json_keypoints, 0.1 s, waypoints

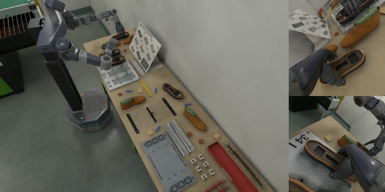R 389 100 891, -1 0 -100, -31 95 1, 61, tips 15 9 125, 20 84 126, 3 86 126, -12 86 122, -27 88 109. L 523 407 888, 0 0 -100, -34 94 1, 82, tips 15 2 124, 21 -96 125, 4 -95 125, -12 -96 122, -27 -93 108. Base. Camera 456 -1459 2129, 10 61 -79, 98 -20 -2
{"right": {"points": [389.8, 99.7, 1011.3, 401.5, 61.4, 891.1, 376.0, 138.7, 891.5], "thumb": [15.4, 8.5, 124.6], "index": [20.5, 84.0, 125.6], "middle": [3.4, 85.7, 125.6], "ring": [-12.3, 86.3, 121.5], "little": [-26.8, 88.3, 109.5]}, "left": {"points": [523.3, 406.2, 1007.6, 505.8, 455.1, 887.9, 540.2, 358.6, 887.4], "thumb": [14.9, 1.9, 124.3], "index": [21.3, -95.8, 125.1], "middle": [3.8, -95.4, 125.3], "ring": [-12.0, -95.8, 121.7], "little": [-26.8, -93.2, 107.6]}, "base": [0.0, 0.0, 0.000]}

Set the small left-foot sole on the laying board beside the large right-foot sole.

{"right": {"points": [388.0, 100.2, 1005.1, 398.9, 67.9, 885.2, 378.1, 131.7, 884.9], "thumb": [15.0, 22.5, 123.7], "index": [21.1, 75.1, 124.7], "middle": [5.0, 82.8, 125.0], "ring": [-12.1, 84.1, 121.5], "little": [-27.2, 89.8, 109.4]}, "left": {"points": [520.9, 405.6, 993.5, 505.2, 454.6, 873.6, 538.6, 358.1, 873.3], "thumb": [14.6, 1.7, 124.9], "index": [21.0, -95.7, 125.3], "middle": [3.8, -95.4, 125.2], "ring": [-12.1, -95.6, 121.7], "little": [-27.7, -96.6, 105.9]}, "base": [0.0, -0.1, 0.000]}
